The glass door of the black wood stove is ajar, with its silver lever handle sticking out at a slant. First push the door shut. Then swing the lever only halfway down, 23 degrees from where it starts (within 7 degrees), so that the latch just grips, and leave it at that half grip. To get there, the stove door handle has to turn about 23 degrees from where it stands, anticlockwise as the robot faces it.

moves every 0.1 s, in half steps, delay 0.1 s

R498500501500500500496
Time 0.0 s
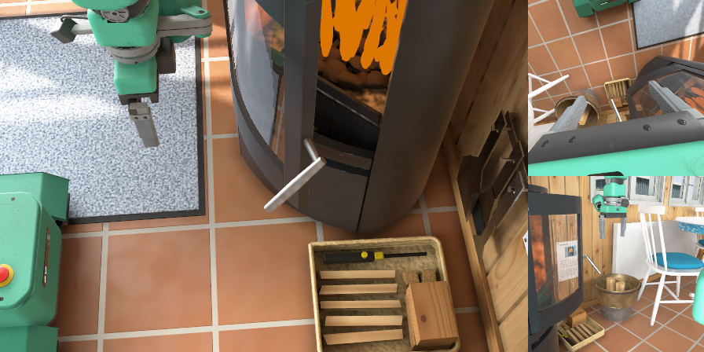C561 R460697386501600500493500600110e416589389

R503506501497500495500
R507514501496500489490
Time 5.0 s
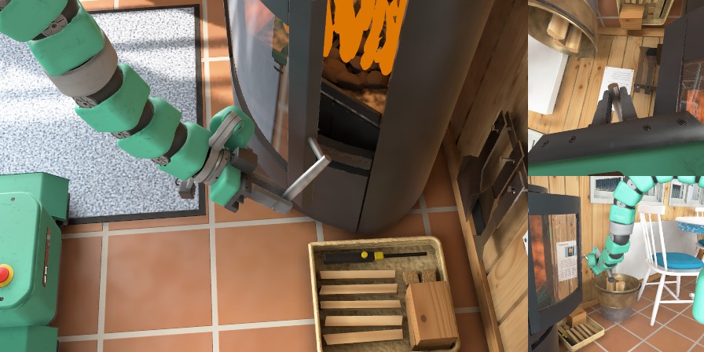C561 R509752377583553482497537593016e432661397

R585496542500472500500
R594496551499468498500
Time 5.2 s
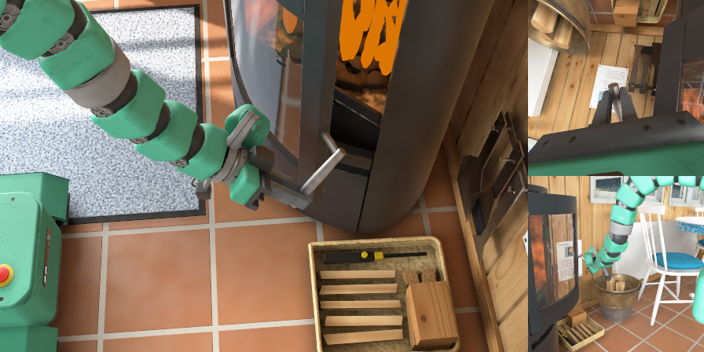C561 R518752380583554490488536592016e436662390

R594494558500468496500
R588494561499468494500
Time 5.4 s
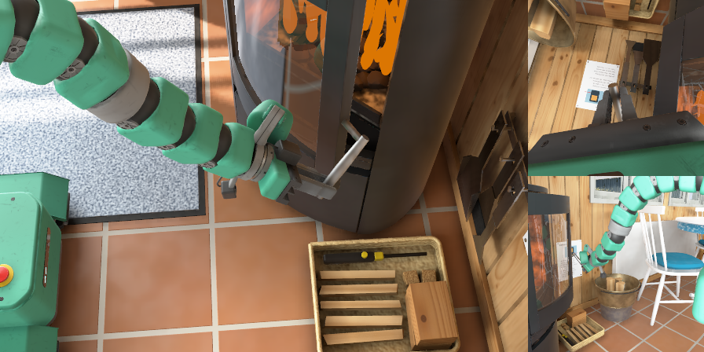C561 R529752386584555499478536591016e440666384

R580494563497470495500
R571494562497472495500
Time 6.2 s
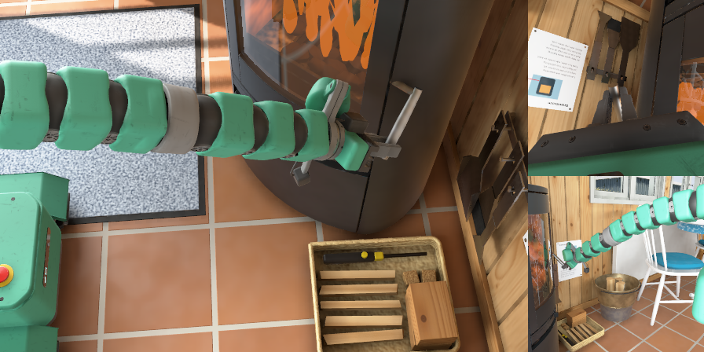C561 R551752403582553522454536581016e446686377

R505494513498496496500
hold
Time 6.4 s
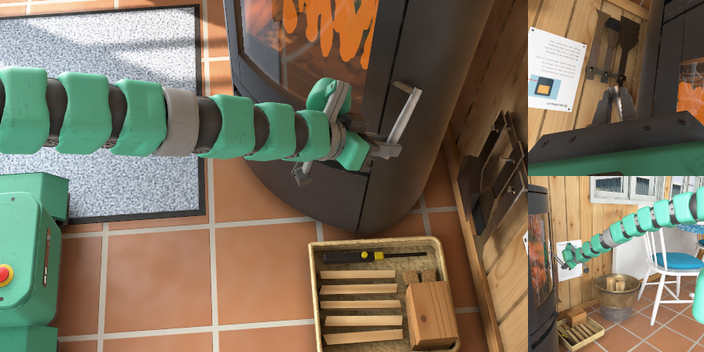C561 R551752403582553523454536581016e446687377

R504492511496496497500
hold
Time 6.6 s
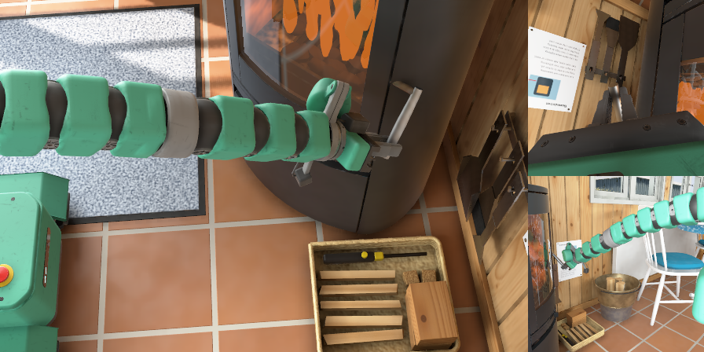C561 R551752403582553523454536581016e446687377

hold
hold
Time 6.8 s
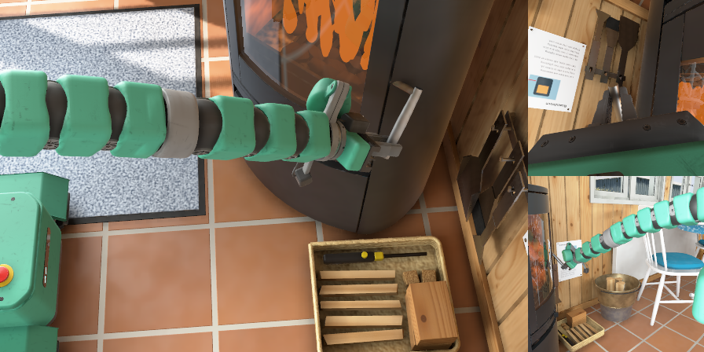C561 R551752403582553523454536581016e446687377

hold
Re503502496
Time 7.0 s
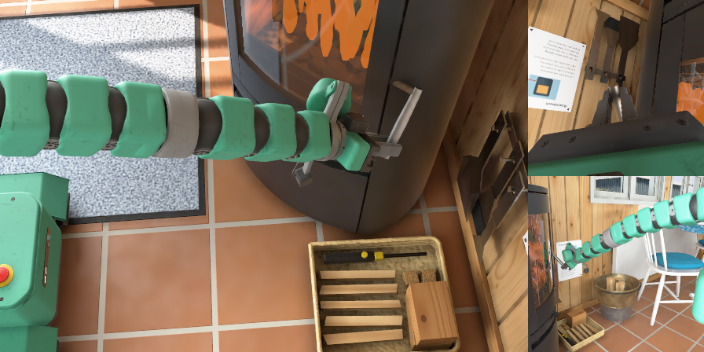C561 R551752403582553523454536581016e446687377

hold
hold
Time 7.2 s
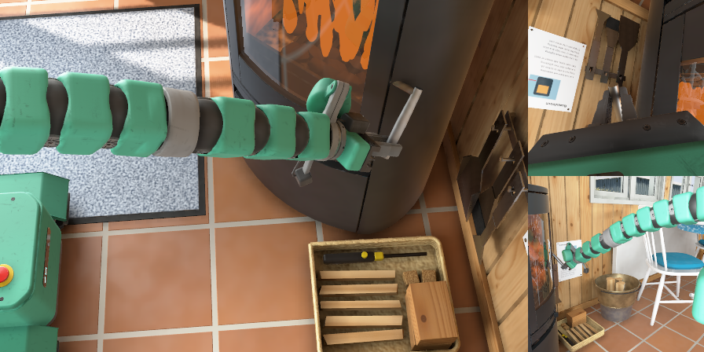C561 R551752403582553523454536581016e446686377

hold
R504490511
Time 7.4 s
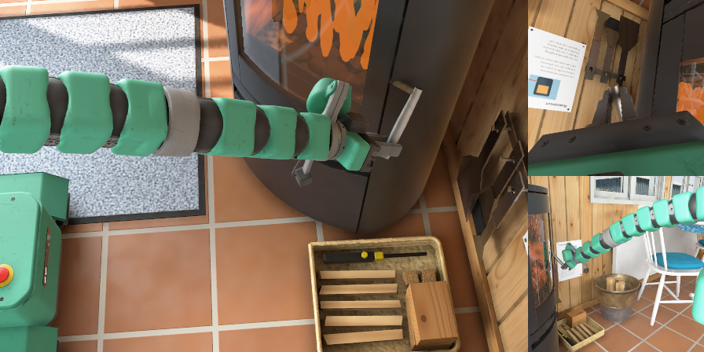C561 R551752403582553523454536581016e446686377

hold
hold
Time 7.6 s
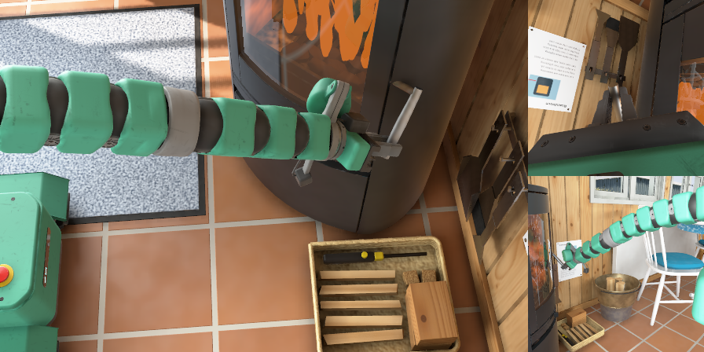C561 R551752403581553523454536581016e446686377

Re503502496
hold
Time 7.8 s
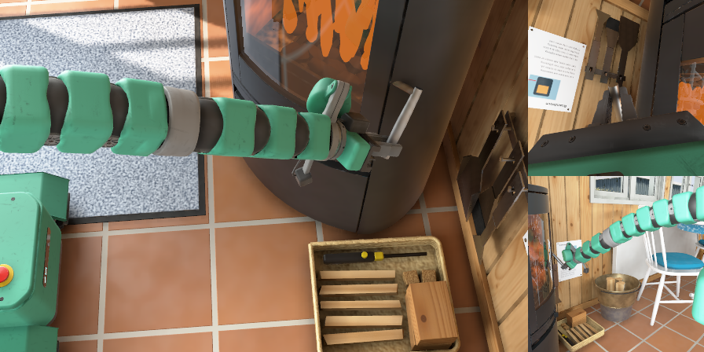C561 R551752403581553523454536581016e447686377

hold
hold
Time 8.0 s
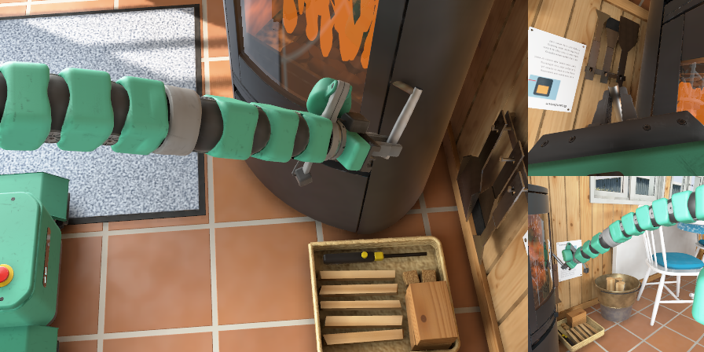C561 R551752403581554523454536581016e447686378

hold
hold
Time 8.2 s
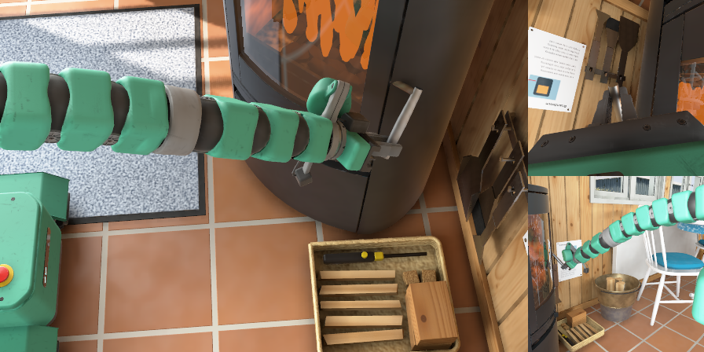C561 R551752403581554523454536581016e447686378

hold
hold
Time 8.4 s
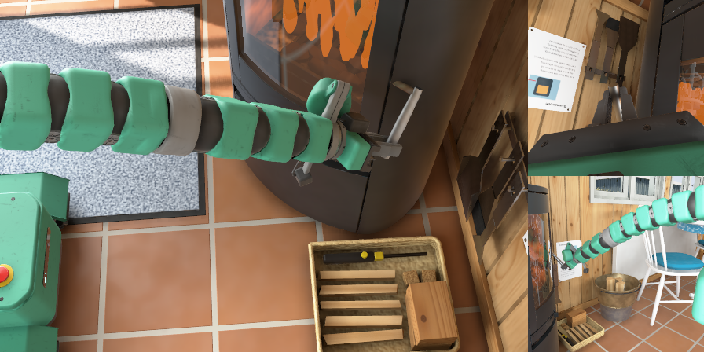C561 R551752403581554523454536581016e447686378

Re503502496
hold
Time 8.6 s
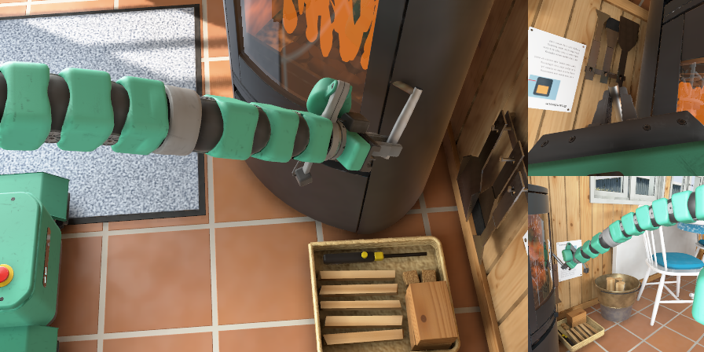C561 R551752403581554523454536581016e447685378

hold
hold
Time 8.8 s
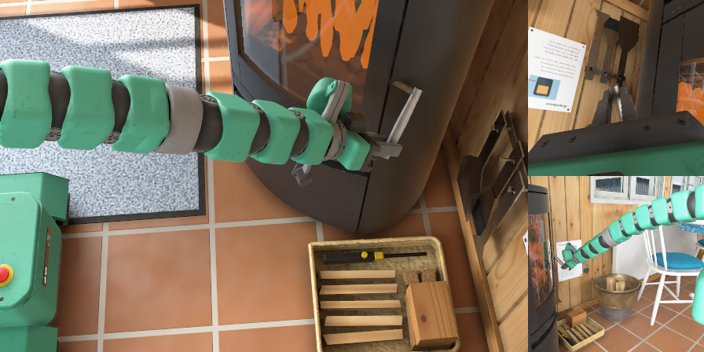C561 R551752403581554523454536581016e447685378

hold
hold
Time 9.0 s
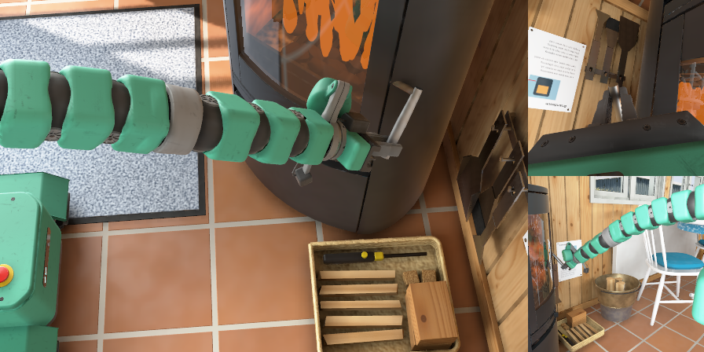C561 R551752403581554523454536581016e447685378

Re503502496
hold
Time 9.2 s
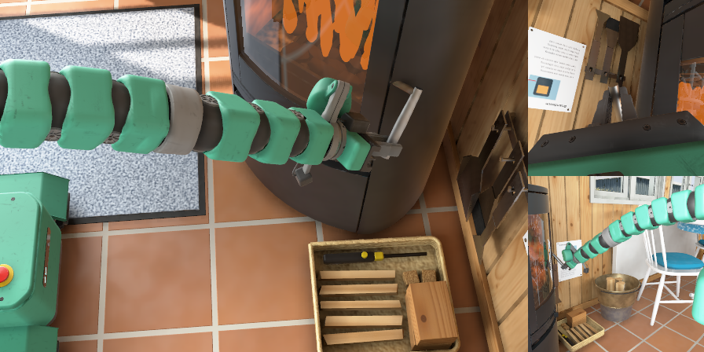C561 R551752403581554523454536581016e447685378

R504488511
hold
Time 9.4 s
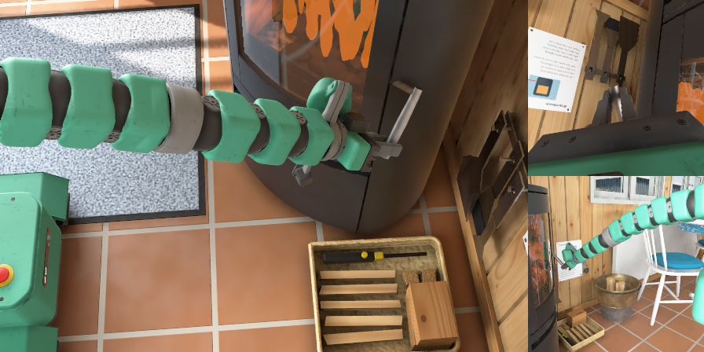C561 R551752403581554523454536581016e447685378

hold
Re503500496
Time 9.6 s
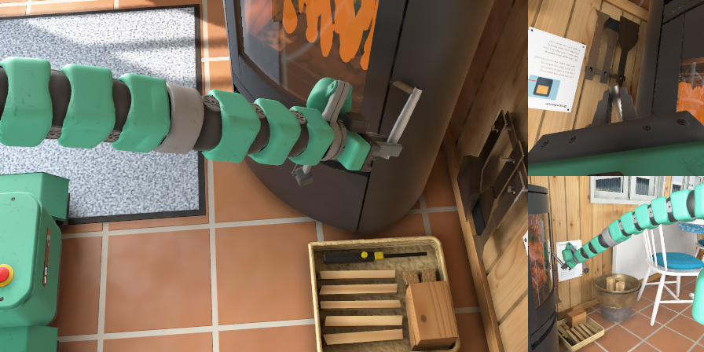C561 R551752403581554523454536581016e447685378

hold
hold
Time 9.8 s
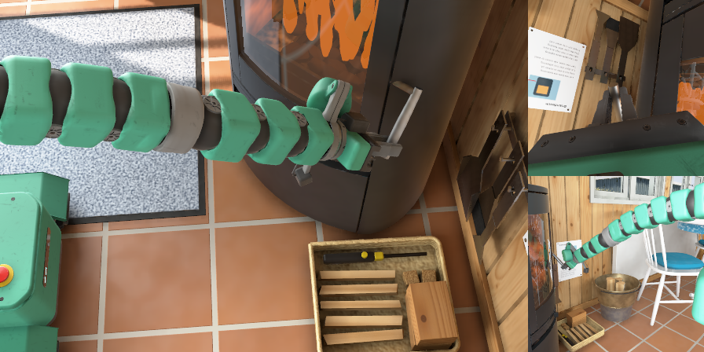C561 R551752403581554523454536581016e447684378

hold
Re503498496
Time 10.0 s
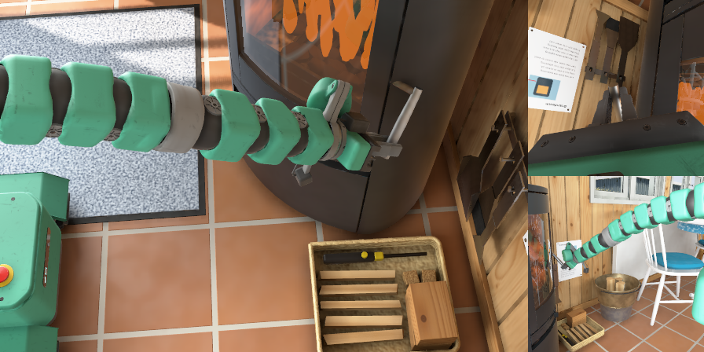C561 R551752403581554522454536581016e447684378

hold
hold
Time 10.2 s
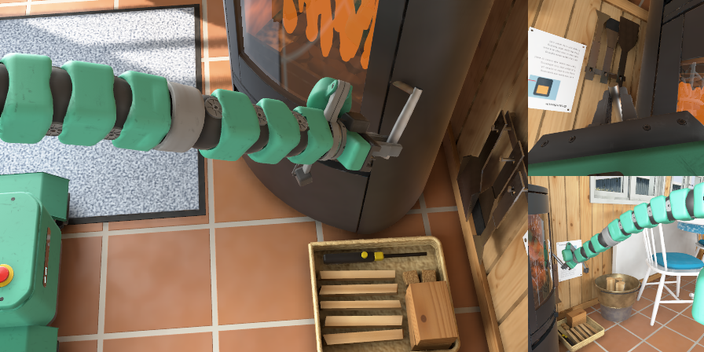C561 R551752403581554522454536581016e448684379

Re503500496
hold
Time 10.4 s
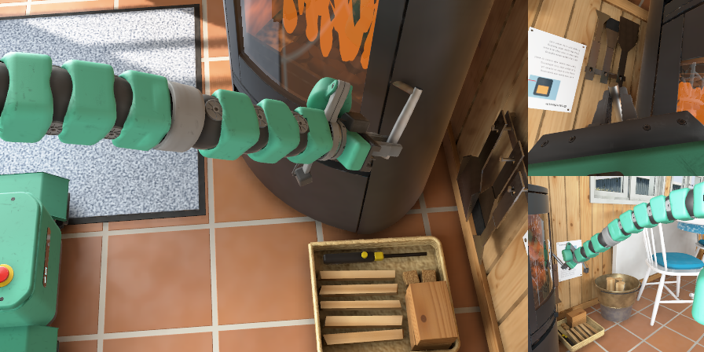C561 R551752403581554522454536581016e448683379

Re503500496
Re504496498
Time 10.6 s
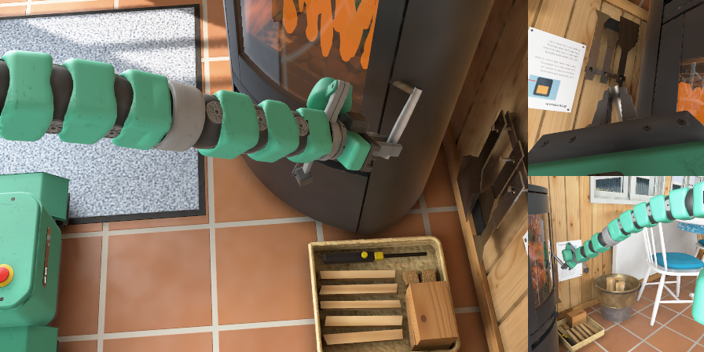C561 R551753403581554523454536581016e448683379

R507488512
Re504500498
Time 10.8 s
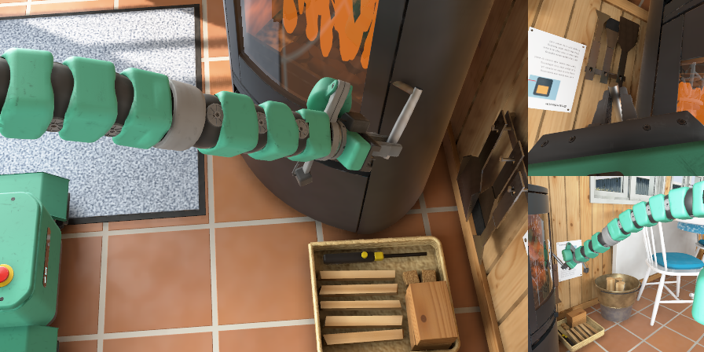C561 R551753403581554522454536581016e448683379

Re504494498
R506486511497496495500e509488504
